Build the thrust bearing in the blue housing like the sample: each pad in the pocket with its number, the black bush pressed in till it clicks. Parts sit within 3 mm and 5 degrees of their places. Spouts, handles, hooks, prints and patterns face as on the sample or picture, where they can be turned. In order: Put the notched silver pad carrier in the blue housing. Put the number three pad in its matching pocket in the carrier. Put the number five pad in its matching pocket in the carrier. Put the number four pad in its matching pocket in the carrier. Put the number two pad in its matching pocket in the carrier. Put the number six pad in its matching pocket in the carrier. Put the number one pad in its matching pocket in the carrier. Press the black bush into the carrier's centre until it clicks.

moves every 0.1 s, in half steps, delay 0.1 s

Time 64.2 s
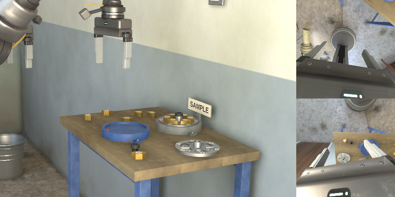C513 R475554594500600500432500573110e465468533 L397564645500600500568500427110e364473695

hold
B504500497
B515500491
B530500481
B543499473
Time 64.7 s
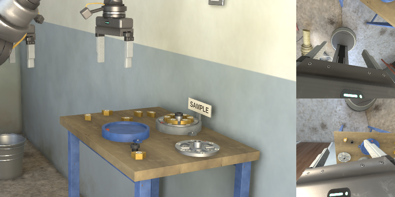C513 R477553594501600500433500575110e466468533 L400563646501600500567500425110e368473696

R509506504 B552498466
B556498465
B558498466
B555498467
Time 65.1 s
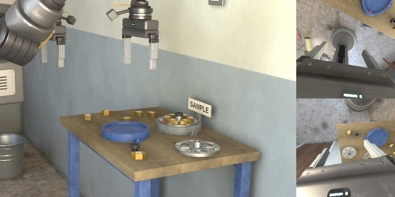C513 R496554595500600500441500581110e477468535 L425564655500600500559500419110e395473707

B547499471
B535499479
B521500487
R492496498
